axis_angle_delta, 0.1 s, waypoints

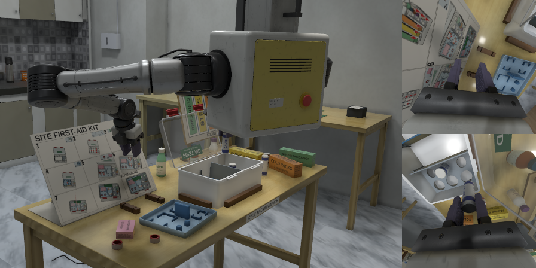R 429 -190 199, 0 0 -100, 98 20 0, 26. L 422 230 180, 18 -30 -94, -87 -50 0, 32. Base. Camera -896 827 588, 81 -54 -23, -55 -83 3

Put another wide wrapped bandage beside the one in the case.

right position: -1.6 2.6 -3.6; rotation: 0.20 -0.03 0.98 1.0; gripper: 0.0
left position: 0.0 0.0 0.0; rotation: -0.72 0.18 -0.67 0.4
base: 0.0 0.0 0.0
